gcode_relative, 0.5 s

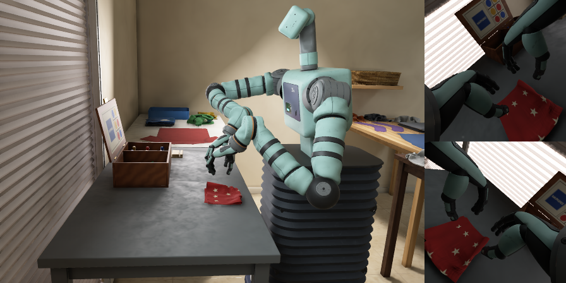R 388 76 105, -4 22 -97, 98 19 0, 37, tips 13 15 105, 18 64 105, 3 64 105. L 389 154 104, -4 -23 -97, -98 18 -1, 37, tips 12 -15 104, 18 -64 105, 3 -64 105. Base. Camera 516 1252 478, -8 -97 -24, -100 8 3

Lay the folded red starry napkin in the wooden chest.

T1 G91 G1 X-50.9 Y14.2 Z-33.6 A0.0 B-0.5 C0.0 S37.0
T2 G91 G1 X-49.0 Y12.7 Z-33.5 A-0.2 B-0.2 C0.0 S36.6
